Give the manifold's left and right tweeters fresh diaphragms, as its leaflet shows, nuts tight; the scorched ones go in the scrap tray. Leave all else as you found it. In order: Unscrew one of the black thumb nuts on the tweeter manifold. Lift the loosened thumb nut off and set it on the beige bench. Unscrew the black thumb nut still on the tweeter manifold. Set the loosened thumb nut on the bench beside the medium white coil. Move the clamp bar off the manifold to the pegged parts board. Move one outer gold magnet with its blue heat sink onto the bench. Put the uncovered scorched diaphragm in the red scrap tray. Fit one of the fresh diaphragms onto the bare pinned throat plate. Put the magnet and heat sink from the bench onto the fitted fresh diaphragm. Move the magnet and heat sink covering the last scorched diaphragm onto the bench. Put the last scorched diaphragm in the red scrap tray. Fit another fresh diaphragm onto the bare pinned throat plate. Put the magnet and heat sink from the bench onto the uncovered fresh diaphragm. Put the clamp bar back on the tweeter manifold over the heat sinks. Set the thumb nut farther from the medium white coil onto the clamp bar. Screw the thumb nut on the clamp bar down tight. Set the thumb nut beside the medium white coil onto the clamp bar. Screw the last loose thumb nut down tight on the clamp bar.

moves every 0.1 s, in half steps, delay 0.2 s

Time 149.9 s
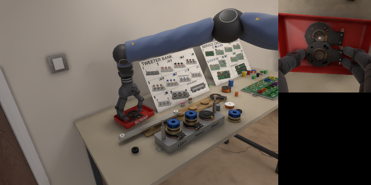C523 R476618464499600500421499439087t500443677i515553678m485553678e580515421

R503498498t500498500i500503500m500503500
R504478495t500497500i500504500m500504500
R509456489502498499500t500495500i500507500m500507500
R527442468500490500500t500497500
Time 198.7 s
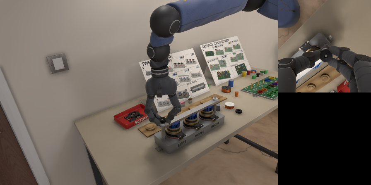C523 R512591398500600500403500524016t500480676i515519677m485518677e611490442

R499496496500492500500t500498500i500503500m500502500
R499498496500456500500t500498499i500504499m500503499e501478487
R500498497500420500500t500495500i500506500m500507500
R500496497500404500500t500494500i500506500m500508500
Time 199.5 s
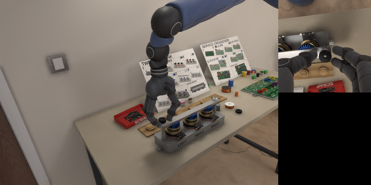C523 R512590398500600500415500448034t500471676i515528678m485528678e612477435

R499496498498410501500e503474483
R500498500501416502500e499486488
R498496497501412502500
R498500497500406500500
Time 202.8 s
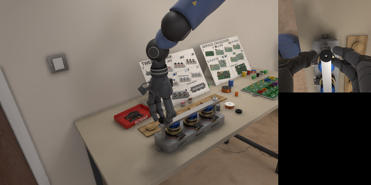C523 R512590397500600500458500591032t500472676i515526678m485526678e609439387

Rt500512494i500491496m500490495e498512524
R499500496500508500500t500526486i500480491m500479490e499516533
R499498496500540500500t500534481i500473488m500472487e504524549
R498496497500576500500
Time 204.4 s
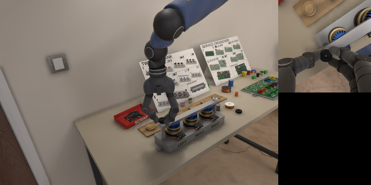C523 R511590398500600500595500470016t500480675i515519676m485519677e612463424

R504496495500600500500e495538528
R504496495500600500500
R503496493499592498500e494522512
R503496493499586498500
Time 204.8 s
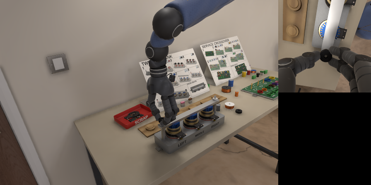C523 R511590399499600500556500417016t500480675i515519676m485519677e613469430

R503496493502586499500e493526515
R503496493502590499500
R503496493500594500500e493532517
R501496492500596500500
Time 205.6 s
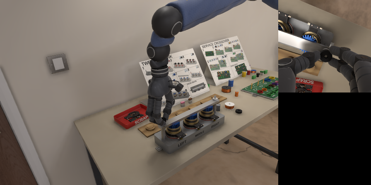C523 R512590398499600500426499432016t500480675i515519676m485519677e612481438

R498496494502596499500e491530509
R498496494500596500500
R498496494500568500500
R499496496500528500500
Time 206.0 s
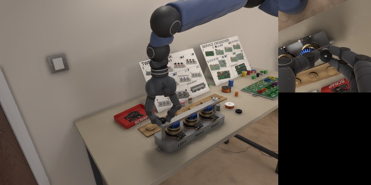C523 R512590398500600500400500509016t500480675i515519676m485519677e611489442

hold
R498496497
Rt500530484i500476490m500475489
Rt500514494i500489496m500488496e497490492
R498496497500500500500t500499500i500501500m500501500e496482488
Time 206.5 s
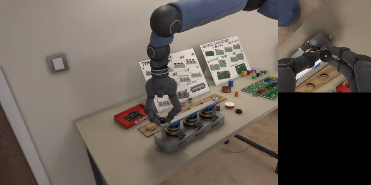C523 R512590398500600500402500521016t500480675i515519676m485519677e611490442

Rt500499500i500502500m500502500e499480488
R499496496500498500500t500498500i500503500m500503500e500482490
R500498497500470500500t500498500i500504500m500504500e502480489
R500498497500430500500t500495500i500505500m500506500
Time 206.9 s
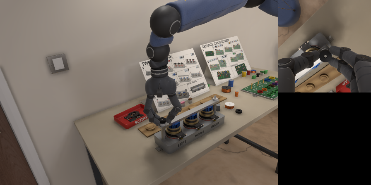C523 R512590398500600500402500521021t500477675i515521677m485521677e611486440

R502498499500408500500t500494501i500505501
R499496498500404500500i500504501m500504501e505472486
R499498498500404500500
R499496498500404500500e502470482
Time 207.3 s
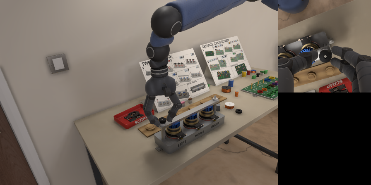C523 R512590398500600500403500477031t500473676i515525677m485526677e612481438

R499498498498402501500
R499496498498406501500i500501500e503472480
R499498498500412500500e499484486
R499496498501416502500
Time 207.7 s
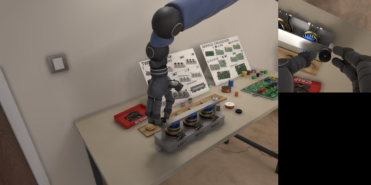C523 R512590398500600499451499413035t500470676i515527678m485529678e612472432

R499500498501412502500
R499498496500404500500
R498496494500400500500e496470471
R499498496500398500500
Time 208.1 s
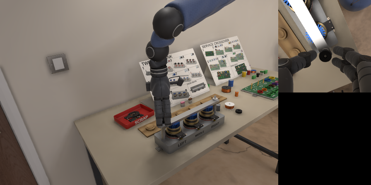C523 R512590398500600500517500401035t500470676i515528678m485529678e612468428

R499498498500398500500e498468467
R499498496498400501500
R499496496498400501500e499468464
R499496496498398501500
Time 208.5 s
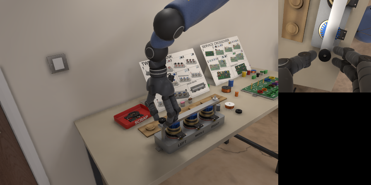C523 R511590398501600500575499434035t500470676i515528678m485529678e612462423

R498496494500396503500
R499498496501394502500e496468456
R500498497501394502500
R501496494498394501500
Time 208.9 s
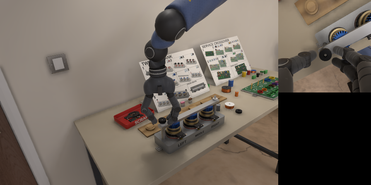C523 R511590397500600500600500506035t500470676i515528678m485529678e612454414

R502498496498394501500e495472452
R503498498500394500500
R502496496500396500500
R500496497498396501500
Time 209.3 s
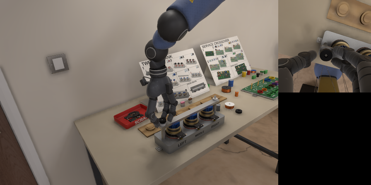C523 R511590397500600500556500583036t500470676i515528678m485529678e611445399

R502498499498394501500
R502498499500398503500
R502498496500430500500
R500496497500474500500
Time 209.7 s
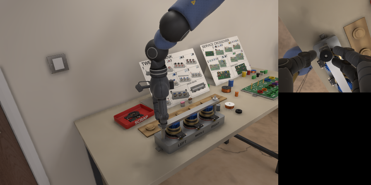C523 R512590397501600500489500599036t500470676i515528678m485529678e610441391

hold
R502500499
R502500499500500500500
R500498497e494502495
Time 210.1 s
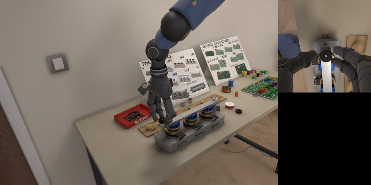C523 R512590397500600500459500591036t500470676i515528678m485529678e609440387

Re494502495
hold
R500498497t500506500i500494500m500493500
Rt500511500i500489500m500488500e498508514
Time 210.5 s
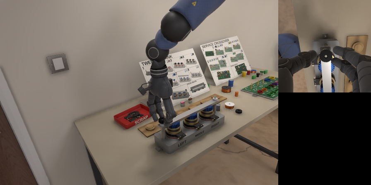C523 R512590397500600500458500591036t500470676i515528678m485529678e609439386

Rt500511500i500489500m500488500e499512523
Rt500505498i500496499m500495498e500512524
Rt500516492i500488494m500486493e499512523
R500498497500502500500t500529484i500477489m500476488e499512523
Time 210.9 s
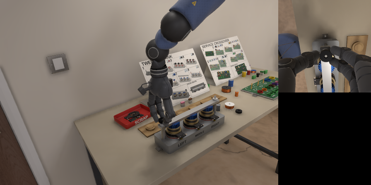C523 R512590397500600500459500591020t500478677i515521678m485521679e609440388

R500496497500516500500t500533482i500474488m500472487e500518537
R500494497500552500500t500534481i500473488m500471487
R499494498502584499500i500474489
R499494498502600499500t500533482
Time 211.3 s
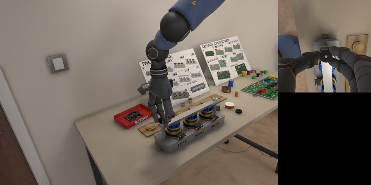C523 R512591397500600500468500595016t500481675i515519676m485520677e611443397

R500494497500604500500i500475489
R500496497500606500500
R502494499500606500500
R503494498502604499500
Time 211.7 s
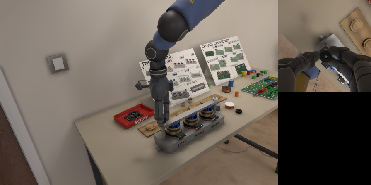C523 R511591397500600500533500595016t500481675i515518677m485520677e612448405

R502496496500604497500
R502496496499602498500
R502494496500600500500e498536538
R504496495502602499500
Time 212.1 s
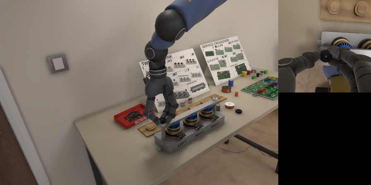C523 R511591398500600500591500542016t500480675i515518676m485519677e612456416

R504496495502602499500
R504496495500600500500e496540532
R504496495500600500500
R503494493499602498500
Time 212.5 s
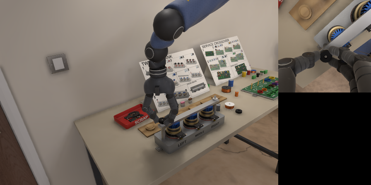C523 R511591398500600500594500467016t500480675i515518676m485519677e612464425

R503496493499598498500e494532522
R503496493502590499500e494516509
R501494492502586499500
R500496493500588500500e495528516
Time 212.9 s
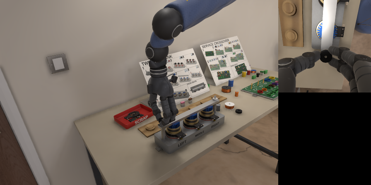C523 R511591399500600499545500411016t500480675i515518676m485520677e613471431

R500496493500592500500
R500494493500594500500
R500496493500596500500e493534517
R498496494500598500500
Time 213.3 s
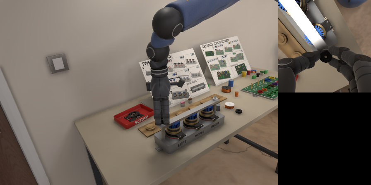C523 R512591399500600500478500402016t500480675i515517676m485520677e612476435

R498494494500596500500
R498496494500596500500e491530511
R498496494502598499500
R496494495502598499500
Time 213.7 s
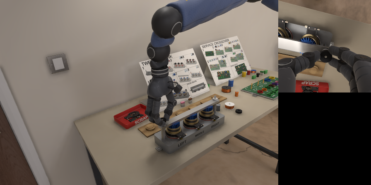C523 R512591398499600500418499442016t500480675i515517676m485520677e612483439

R496496495500592500500e493528510
R498496497500560500500
R499494498500522500500
hold
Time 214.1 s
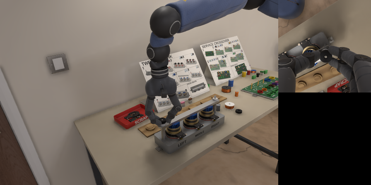C523 R512591397500600500401500517016t500480675i515517676m485520677e610489442

hold
Rt500520492i500486495m500483494e498492494
Rt500502500i500499500m500498500e500482490
R499496498t500499500i500501500m500501500e498480487
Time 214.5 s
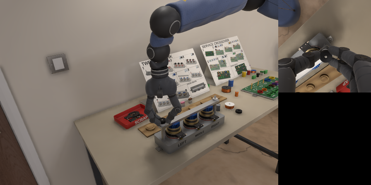C523 R512591397500600500402500521016t500480675i515517676m485520677e611489442

R499496498500492500500t500498500i500502500m500502500e498480487
R499496498500458500500t500497499i500503499m500503499e502478489
R499498498500422500500t500495500i500506500m500506500
R502498499500406500500t500494500i500508500m500506500e502474486
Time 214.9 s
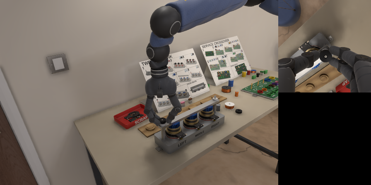C523 R512591398500600500402500519021t500477676i515520677m485522678e611485440

R500498497498404501500i500506501
R498498497498404501500e503472483
R499498498500402500500t500499501
R499496498501402502500
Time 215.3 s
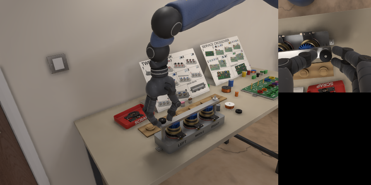C523 R512591398500600500410500456033t500471676i515527677m485527678e612479437

R499496498501408502500e502472479
R499498498500414500500e498482484
R498496497500416500500
R498498497500410500500
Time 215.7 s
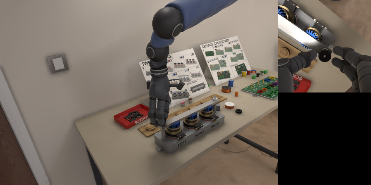C523 R512591398500600500463500407035t500470677i515528678m485528678e612472432

R498498497498406501500
R500498497500436500500
R500498497500476500500
hold
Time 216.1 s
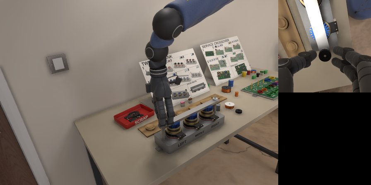C523 R511591398500600500530500405035t500470677i515528678m485528678e612467428

hold
hold
hold
Rt500507500i500494500m500494500
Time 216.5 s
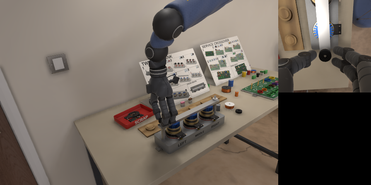C523 R511591398500600499540499408035t500470677i515528678m485528678e612467428

R500496497t500512500i500489500m500489500
Rt500512500i500489500m500489500
Rt500504498i500498499m500498499
Rt500515493i500492496m500492496
R501498494500508500500t500528485i500481491m500482491
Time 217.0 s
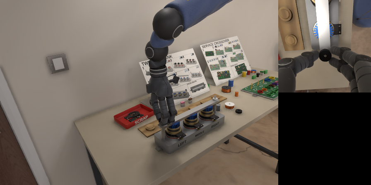C523 R511590398500600499540499408020t500477678i515520678m485520678e612466428

R501498494500542500500t500535481i500475489m500476489e498516511
R502496496500580500500t500535480i500476489m500476489
R503496493502598499500t500536481i500474489m500474489
R501496494502600499500i500475489e492536523
